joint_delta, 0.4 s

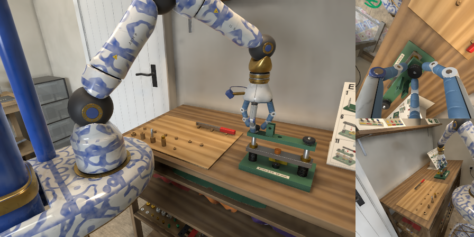R joints 17 33 -13 92 9 57 -51, 507 -222 159, 0 0 -100, 95 32 0, 37, tips 0 -26 146, 23 13 147, -23 14 147. Torso joints 535. Base. Camera -104 -559 464, 59 72 -38, 76 -65 -6

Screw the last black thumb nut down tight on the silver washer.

R499485498487495527504501t500499501i500500500m500500500 B500500500
